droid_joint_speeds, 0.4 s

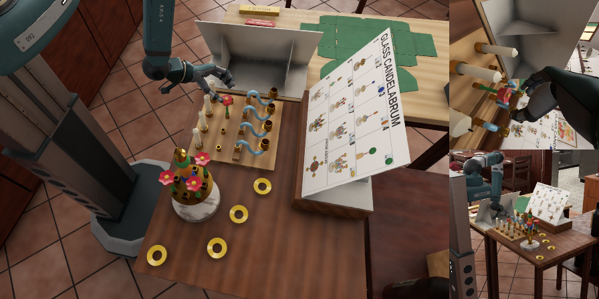R joints -30 82 115 -76 -63, 468 211 154, 75 -19 -64, 24 97 0, 54, tips 15 12 124, 21 81 126, 4 82 125. Torso joints 936. Base. Camera 626 -380 799, -15 50 -86, 98 21 -5

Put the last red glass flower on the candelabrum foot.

[0.00, 0.01, -0.01, 0.00, 0.00, 0.43, 0.000, 0.000, 0.000, 0.000, 0.000, 0.000, 0.000, 0.000, 0.000, 0.000, 0.000, 0.000, 0.000]
